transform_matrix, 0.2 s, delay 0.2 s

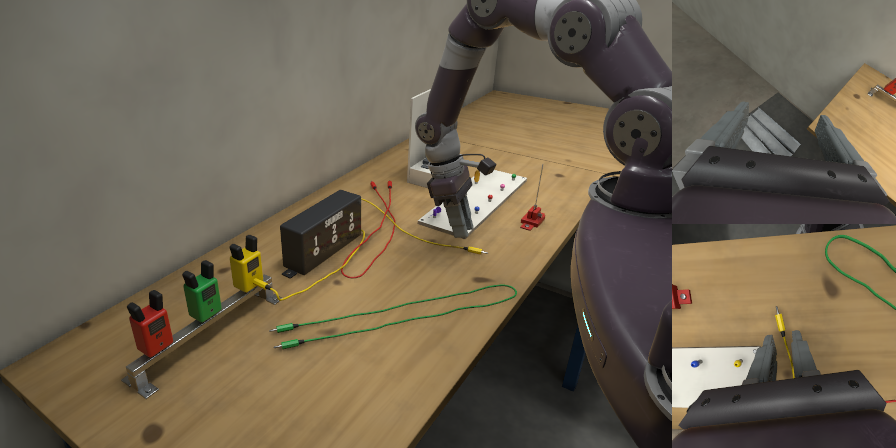R 299 -427 55, -32 8 -94, 25 97 0, 24. L 301 421 232, 82 21 -53, 25 -97 0, 94. Base. Camera 288 582 622, 24 -84 -49, -97 -26 -2
right matrix: -0.914 0.247 -0.320 0.299 0.234 0.969 0.079 -0.427 0.330 -0.003 -0.944 0.055; gripper: 0.024
left matrix: 0.517 0.251 0.819 0.301 0.134 -0.968 0.212 0.421 0.846 0.000 -0.534 0.232; gripper: 0.094
base: 0.000 0.000 0.000

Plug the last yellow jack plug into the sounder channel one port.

right matrix: -0.924 0.210 -0.318 0.279 0.198 0.978 0.071 -0.426 0.326 0.003 -0.945 0.027
left matrix: 0.516 0.251 0.819 0.301 0.134 -0.968 0.212 0.421 0.846 0.000 -0.533 0.232
